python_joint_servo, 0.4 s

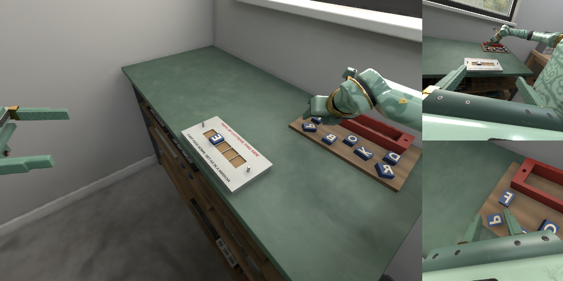R joints 87 58 -80 100 -149 78 34, 630 -340 68, 61 -8 -79, -14 -99 0, 47. L joints 0 59 28 122 -71 79 -75, 399 275 214, 29 -93 -21, -95 -30 -2, 110. Torso joints 277. Base. Camera 171 0 434, 70 0 -72, -1 -100 0
right.servo_j([1.519, 1.011, -1.404, 1.740, -2.607, 1.362, 0.589])
right.gripper.move(0.047)
left.servo_j([0.009, 1.038, 0.488, 2.131, -1.237, 1.387, -1.315])
left.gripper.move(0.110)
torso.move(0.277)
base.move(0.000, 0.000, 0.000)

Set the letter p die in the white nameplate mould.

right.servo_j([1.460, 1.000, -1.407, 1.720, -2.636, 1.305, 0.628])
